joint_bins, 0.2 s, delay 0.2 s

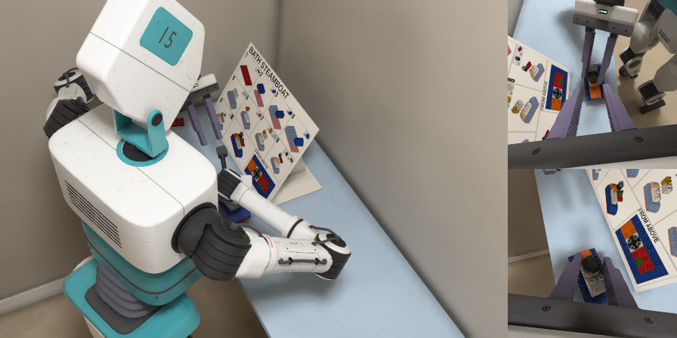R joints 53 20 -90 117 -159 69 55, 390 94 85, 45 47 -76, 72 -69 0, 37. L joints 43 52 -36 101 -78 92 -66, 413 180 194, -16 -62 -77, -97 25 0, 37. Torso joints 388. Base. Camera -416 -739 1433, 50 45 -74, 69 -72 2

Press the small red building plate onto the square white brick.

139 133 137 142 143 138 126 73 123 140 134 142 124 113 157 139 128 128 128 128
